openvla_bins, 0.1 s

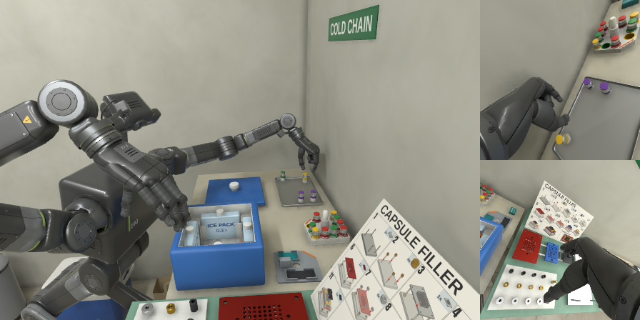R -152 95 519, 6 93 36, 96 4 -27, 96, tips 15 -12 123, 21 106 124, 4 106 125, -13 107 122, -28 104 102. L 298 36 1278, 6 93 36, -81 -16 57, 18, tips 15 -24 124, 15 -70 126, 7 -43 74, -10 -40 66, -21 -39 59. Base. Camera 628, -6 -93 -36

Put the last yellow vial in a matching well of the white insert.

128 128 128 128 128 128 255 128 128 128 128 128 128 128 128 128 128 128 128 128 128 128 129 127 144 127 123 126 48 128 128 128 128 128 128 128 128 128 128 128 128 128 128 128 128 128 128
